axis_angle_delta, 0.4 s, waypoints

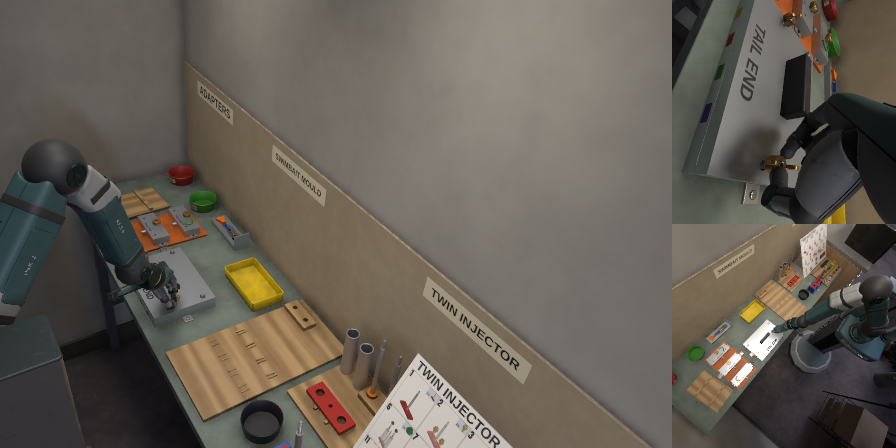R 318 -437 52, -22 -32 -92, 86 -50 -3, 5, tips 17 32 107, 18 60 107, 6 45 62. Base. Camera -711 -75 1069, 63 -53 -57, -58 -81 12

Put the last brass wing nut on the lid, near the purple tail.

position: 0.0 0.0 -0.6; rotation: 0.95 0.17 -0.28 0.1; gripper: 0.0; thumb: -0.1 0.2 -0.2; index: 0.1 -0.6 -0.3; middle: 0.0 0.0 0.0
base: 0.0 0.0 0.0
